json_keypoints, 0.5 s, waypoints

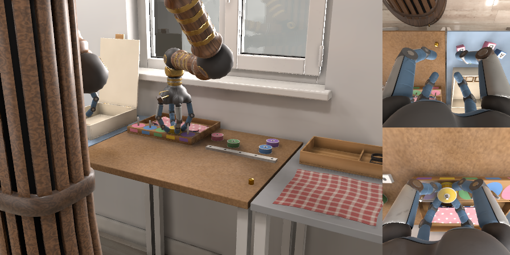R 647 30 52, 0 0 -100, 71 71 0, 43, tips 0 -29 178, 32 1 178, -1 33 178, -30 0 178. L 359 286 149, 0 0 -100, -71 70 0, 70, tips 0 45 179, 45 0 178, 0 -45 179, -45 0 179. Base. Camera -700 -824 560, 82 48 -30, 50 -87 0
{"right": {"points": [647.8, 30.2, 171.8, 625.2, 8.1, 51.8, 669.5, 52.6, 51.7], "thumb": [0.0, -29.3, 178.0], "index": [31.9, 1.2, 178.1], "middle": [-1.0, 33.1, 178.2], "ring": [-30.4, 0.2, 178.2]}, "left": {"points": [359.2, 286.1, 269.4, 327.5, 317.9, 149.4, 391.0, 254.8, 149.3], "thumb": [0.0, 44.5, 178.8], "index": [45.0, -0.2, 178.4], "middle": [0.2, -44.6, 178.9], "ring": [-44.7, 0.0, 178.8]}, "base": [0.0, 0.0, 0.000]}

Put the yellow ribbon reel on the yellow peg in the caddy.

{"right": {"points": [648.0, 30.9, 173.4, 623.2, 6.6, 53.5, 671.8, 55.3, 53.3], "thumb": [0.0, -33.1, 178.6], "index": [35.8, 0.8, 178.8], "middle": [-0.9, 35.7, 178.5], "ring": [-33.0, 0.2, 178.4]}, "left": {"points": [359.1, 286.1, 269.4, 327.2, 318.1, 149.5, 391.0, 254.6, 149.4], "thumb": [0.0, 45.1, 178.5], "index": [44.3, -0.2, 178.1], "middle": [0.2, -45.1, 178.4], "ring": [-45.1, 0.0, 178.8]}, "base": [0.1, 0.0, 0.000]}
